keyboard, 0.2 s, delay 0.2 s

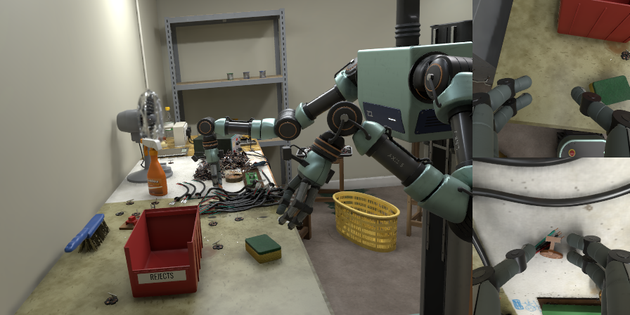R -114 483 1589, 8 99 -8, -1 8 100, 37, tips 0 -27 145, 12 26 147, -12 26 147. L 81 331 834, -56 83 -4, -11 -3 99, 47, tips 0 33 145, 12 -31 146, -12 -31 146. Base. Camera 502, -2 23 97, 100 7 0

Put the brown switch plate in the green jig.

R> x10 thumb 0 3 0 index 0 -3 0 middle 0 -3 0
